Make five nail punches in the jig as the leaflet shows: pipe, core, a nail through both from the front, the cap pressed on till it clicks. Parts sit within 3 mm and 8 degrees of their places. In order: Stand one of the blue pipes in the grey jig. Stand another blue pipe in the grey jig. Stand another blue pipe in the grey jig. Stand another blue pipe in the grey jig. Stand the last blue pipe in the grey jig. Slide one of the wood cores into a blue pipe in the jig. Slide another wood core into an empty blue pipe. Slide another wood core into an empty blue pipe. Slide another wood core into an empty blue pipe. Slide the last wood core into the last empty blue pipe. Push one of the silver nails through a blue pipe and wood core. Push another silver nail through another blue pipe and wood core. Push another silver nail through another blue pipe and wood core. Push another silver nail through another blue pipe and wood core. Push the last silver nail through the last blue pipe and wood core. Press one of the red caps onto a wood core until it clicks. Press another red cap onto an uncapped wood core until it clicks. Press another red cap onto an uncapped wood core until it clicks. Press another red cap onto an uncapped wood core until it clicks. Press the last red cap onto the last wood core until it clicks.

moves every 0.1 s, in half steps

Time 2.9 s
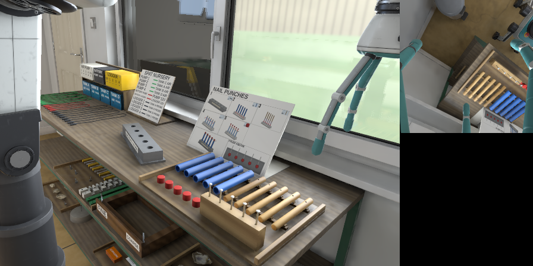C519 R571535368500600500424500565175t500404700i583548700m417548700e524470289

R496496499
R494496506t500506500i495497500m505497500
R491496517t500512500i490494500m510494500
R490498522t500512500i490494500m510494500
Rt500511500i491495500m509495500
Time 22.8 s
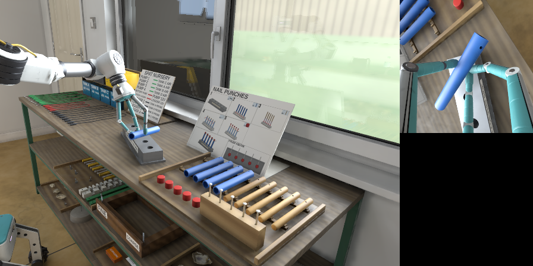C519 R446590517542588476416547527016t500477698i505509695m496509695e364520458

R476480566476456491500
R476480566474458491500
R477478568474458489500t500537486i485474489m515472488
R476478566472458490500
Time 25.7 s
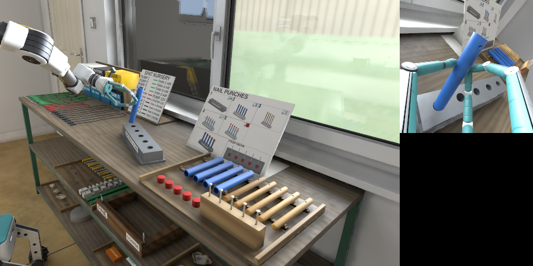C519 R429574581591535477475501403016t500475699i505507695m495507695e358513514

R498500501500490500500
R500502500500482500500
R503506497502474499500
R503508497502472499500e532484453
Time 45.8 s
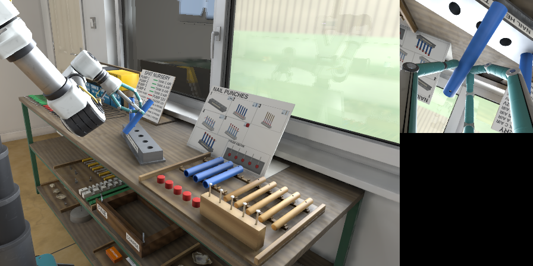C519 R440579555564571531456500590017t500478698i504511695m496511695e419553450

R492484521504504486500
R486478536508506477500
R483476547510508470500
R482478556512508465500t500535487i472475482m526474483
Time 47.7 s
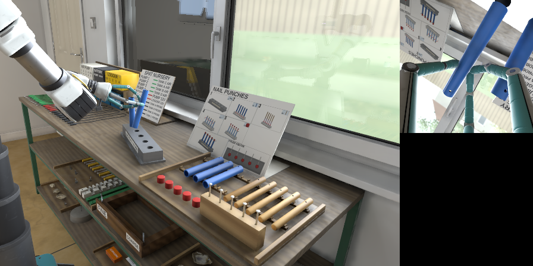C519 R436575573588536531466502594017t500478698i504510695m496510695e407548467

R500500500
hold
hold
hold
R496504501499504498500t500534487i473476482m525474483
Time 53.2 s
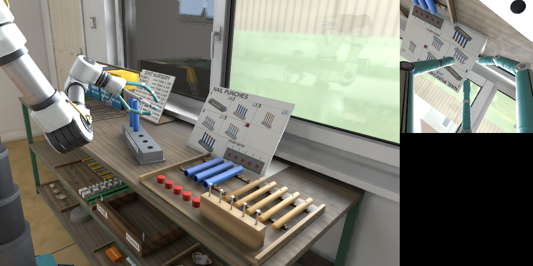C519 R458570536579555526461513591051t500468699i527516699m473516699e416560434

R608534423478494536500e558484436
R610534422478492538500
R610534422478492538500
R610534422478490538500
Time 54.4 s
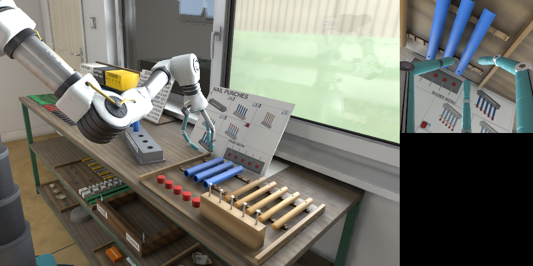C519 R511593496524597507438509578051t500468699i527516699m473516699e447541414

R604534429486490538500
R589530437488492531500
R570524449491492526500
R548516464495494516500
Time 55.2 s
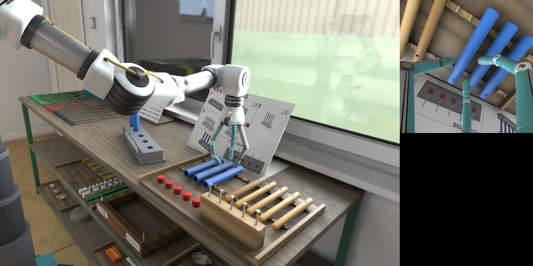C519 R529600483500600500431500573051t500468699i527516699m473516699e457527424

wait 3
R496496499
hold
hold
R496496501
hold
hold
R496520501t500502500i497498500m502498500
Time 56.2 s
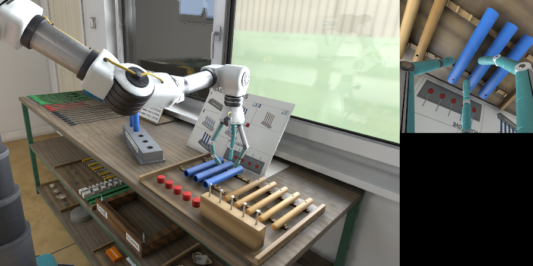C519 R529600483500600500431500573051t500468699i527516699m473516699e457527424

R496542501t500510498i487492497m512493497
R496556501t500503499i496497499m504498499
R498552499t500499501i503501501m498501501
R498534499i507504502
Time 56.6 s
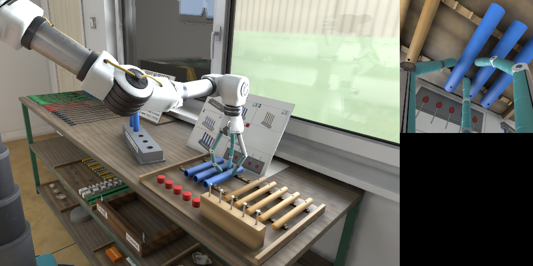C519 R529609483500600500431500573043t500471699i524513699m477514699e456528426

Rt500498501
hold
hold
hold
Rt500503500i497499500m502499500
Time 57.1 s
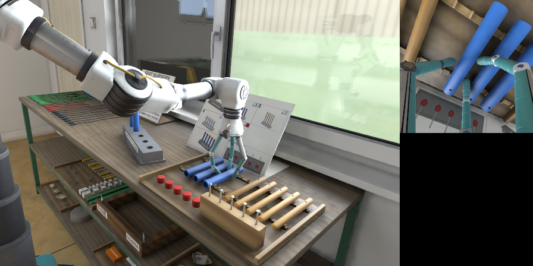C519 R529610483500600500431500573046t500470700i526514700m475515699e456529426

Rt500509500i492496500m507496500
Rt500504499i495497499m505497499
Rt500515496i481489494m519489494
Rt500528489i467480485m533480485
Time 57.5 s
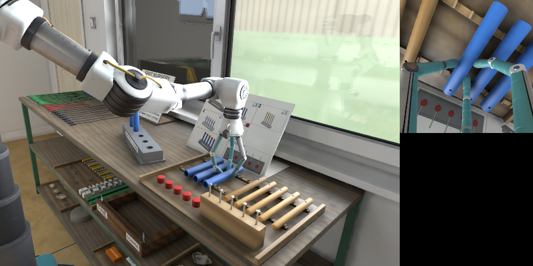C519 R529610483500600500431500573026t500477699i514511697m486511697e456529426

Rt500538485i460475479m540475479
R496494501t500536485
R496472501t500538485i472476483m528476483
R491446505501500498500t500537486
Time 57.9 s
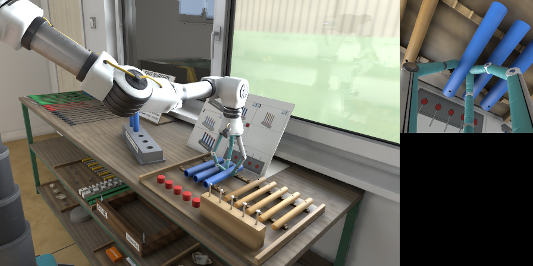C519 R529608483500600500431500573017t500478698i504510695m496510694e456529426

R472422519503502491500t500536486i473476483m527476484
R447412537507506483500
R419418558511508474500t500535487i474477485m525477485
R401430572513510469500t500534487i475478485m524478485
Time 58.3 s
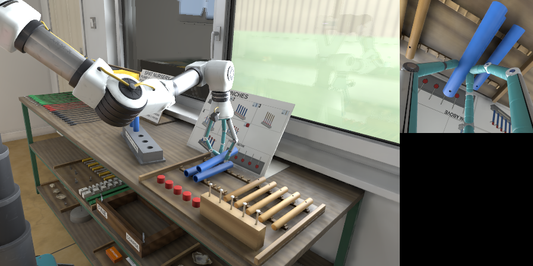C519 R521595490511599504434504575017t500478698i504510695m496510695e454533419

R389446582517512466500t500533488m524478486
R384454586518512463500i477479486m523478486
R383460588520512463500t500532489m522479487
R383460588520512463500
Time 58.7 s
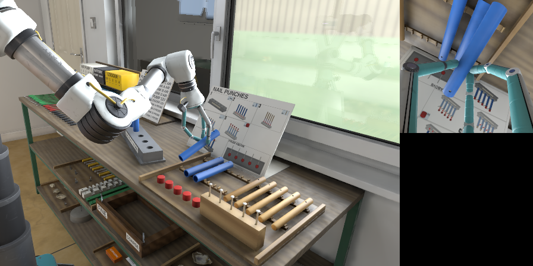C519 R507589502529595511440509579017t500478698i504510695m496510695e446542415

R383462590520512463500
R383464590522512462500t500531489i478480487m521480488e437550534
R383464590522510462500
R383464590524510463500t500530489i479480487m520480488
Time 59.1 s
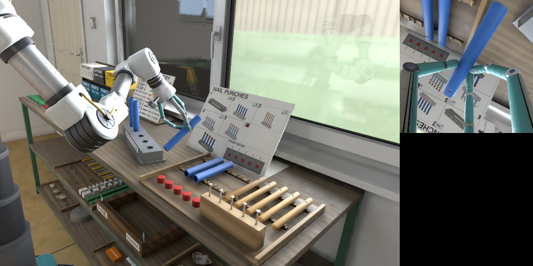C519 R487581519552583520448512585017t500478698i504510695m496510695e436551420

R383468590524510463500i479480488
R381472591524510463500
R382476593524508461500t500531489i478480487m521480487
R382478593526508461500
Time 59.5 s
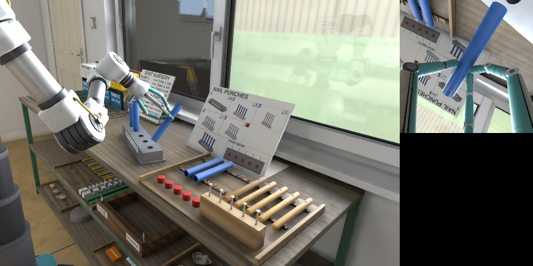C519 R470576535569567527456510589017t500478698i504510695m496510695e425556429

R384482592526508461500
R383486590526506463500
R389490588526506463500e441506566
R397496582525504467500
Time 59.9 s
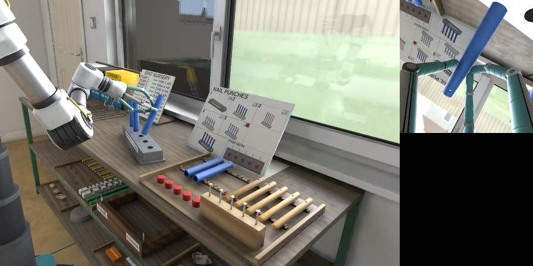C519 R453573549583547532461506592017t500478698i504510695m496510695e413559440

R419506564519502473500
R443514545513502481500
R468514525507500489500
hold
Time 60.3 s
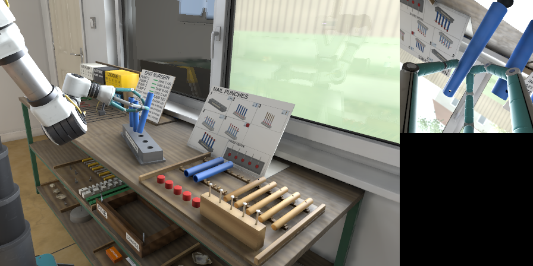C519 R444574557587535534463503593017t500478698i504510695m496510695e407559447

hold
hold
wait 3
R498500501
hold
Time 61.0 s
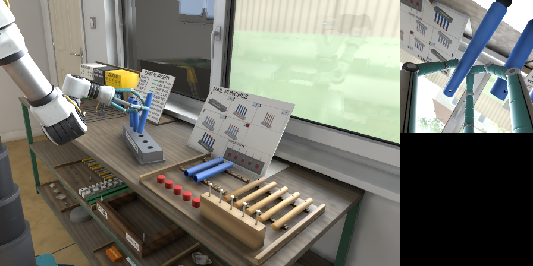C519 R444575557587535534463503593017t500478698i504510695m496510695e407559447

hold
hold
hold
R498504501500504500500
R498508501499508498500
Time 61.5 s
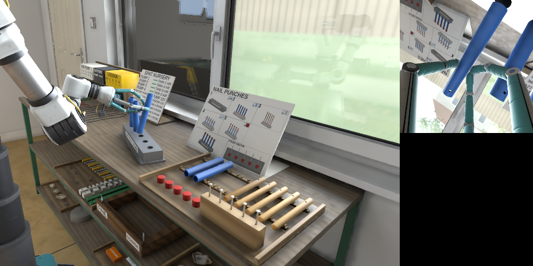C519 R444575557587535533463503593017t500478698i504510695m496510695e406559447

R499512502499508498500
R499514502
R498512501
R498510499
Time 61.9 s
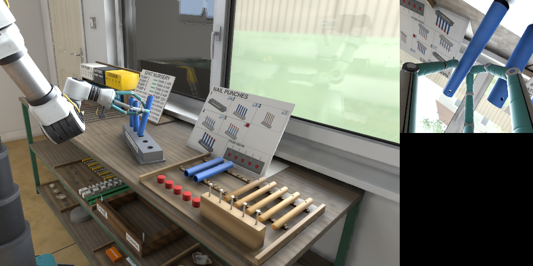C519 R444578557589535531466503594017t500478698i504510695m496510695e405559449

R500506500
R503504503
R506502505501500498500
R503502503503500495500
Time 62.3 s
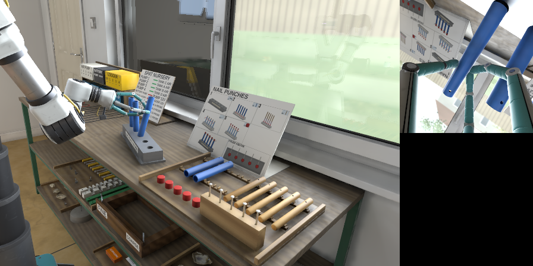C519 R445579558589534531466503594017t500478698i504510695m496510695e405559449

R491504499507500488500
R479508492511500480500
R468514485513500473500
R461522481515500468500
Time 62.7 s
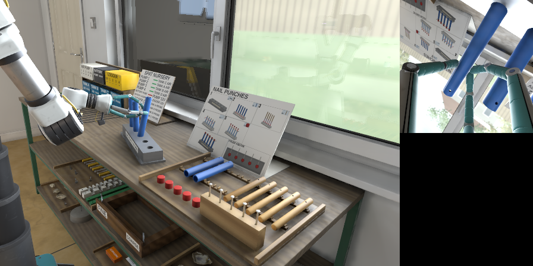C519 R443579556592522532467501594017t500478698i504510695m496510695e404559448

R459532481517500466500
R462538485515500468500
R474540489
R486534494
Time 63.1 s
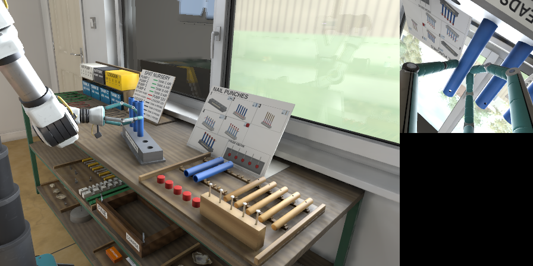C519 R438584554594505533467499594017t500478698i504510695m496510695e400561448

R493526498
R498520499t500530490m521479487
hold
hold
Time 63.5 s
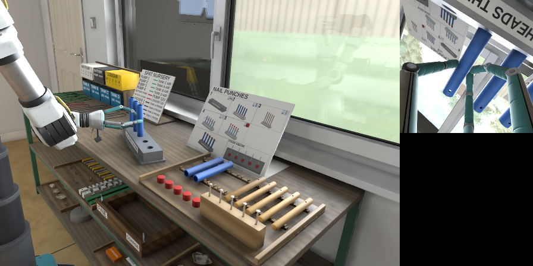C519 R437588554594504533467499594017t500478698i504510695m496510695e398561449

hold
R498500501500500500500t500523493i484485491m516485491
Rt500508498i494495497m506495497
Rt500499500i501500500m499500500
Rt500499500i501501500m499500500
Rt500499500i502500500m499500500
Rt500499500i502501500m499501500
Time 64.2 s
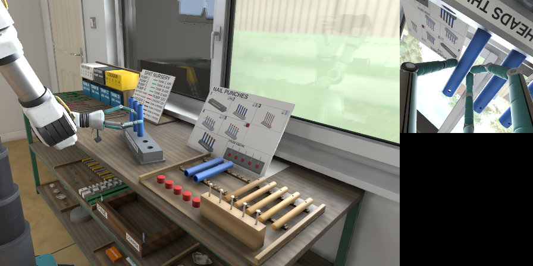C519 R437588554594504533467499594022t500475699i506512695m494512695e398561449

Rt500495500i508503501m493503501
Rt500489500i519505503m481506503
Rt500492500m482504503
Rt500497500i512502502
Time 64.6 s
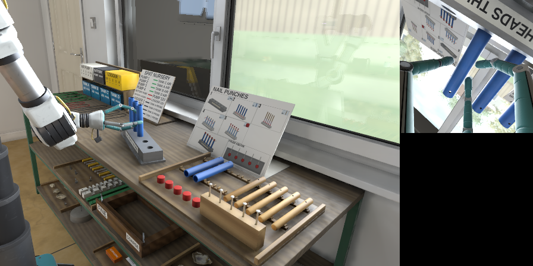C519 R437588554594505533467499594047t500465699i522516698m478516698e398561449

R493498498t500503500i505500501m495500501
R475496493
R454488485t500502501e491506492
R444458475499500502500i501500501e499508482
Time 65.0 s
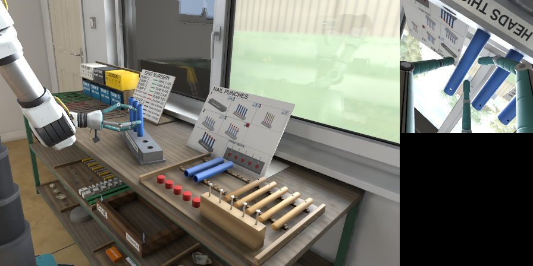C519 R435588553594505533467499594050t500468699i527516699m473516699e397561448

R453426470497500505500
R479394471494500508500
R506376473491500511500
R531372472488500514500
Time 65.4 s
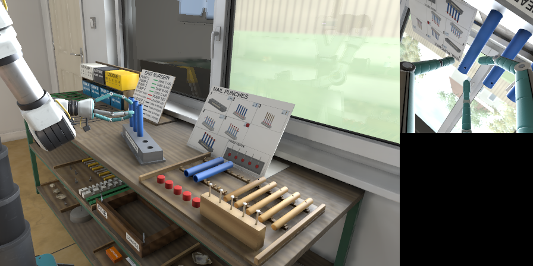C519 R430574548594510534466500594051t500468700i527516700m473516699e401562443

R552382465485500519500
R572418455481498527500e528504460
R587458448478498532500
R595498442475498535500
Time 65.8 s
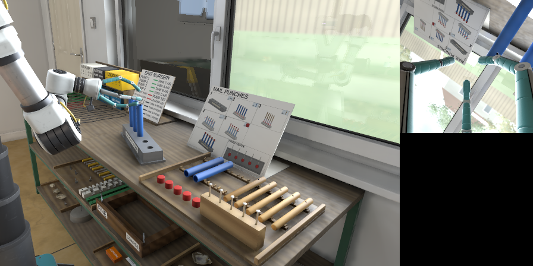C519 R440560541591527533465505593051t500468700i527516700m473516699e406563437

R601522440474496537500
R603534439474496539500
R603538439474494539500
R601540440474494539500e552484453
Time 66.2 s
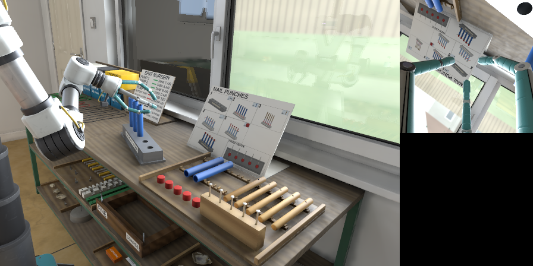C519 R457566531581551529461511591051t500468700i527516700m473516699e413562428

R601540442474492539500e558480457
R603540441475492541500
R603540441475492541500
R603542441475490541500
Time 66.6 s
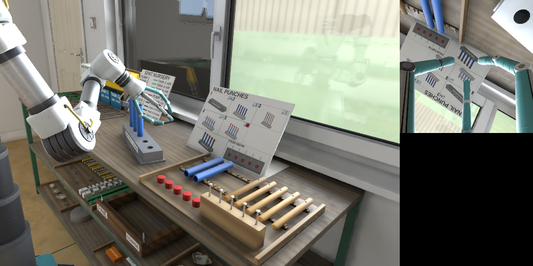C519 R473575521566571523454514588051t500468700i527516700m473516699e422559422

R603540441477490541500e574458469
R605542441477490542500
R607542440479490542500
R605542441480488544500
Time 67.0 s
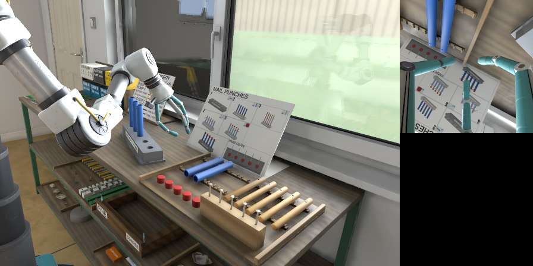C519 R490584511546587516446514583051t500468700i527516700m473516699e433552418

R605542441480488544500
R606542443482488543500
R606544443482488543500
R601542446483488541500
